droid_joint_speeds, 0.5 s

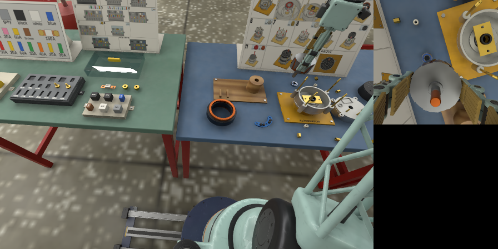R joints 21 31 103 1 47 -86, 719 -267 961, 0 1 -100, -90 43 1, 86. Torso joints 28. Base. Camera 49 214 1443, 53 3 -85, 7 -100 0

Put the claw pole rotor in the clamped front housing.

[0.18, -0.23, 0.17, -0.01, 0.05, -0.42, 0.57, 0.000, 0.000, 0.000, 0.000]
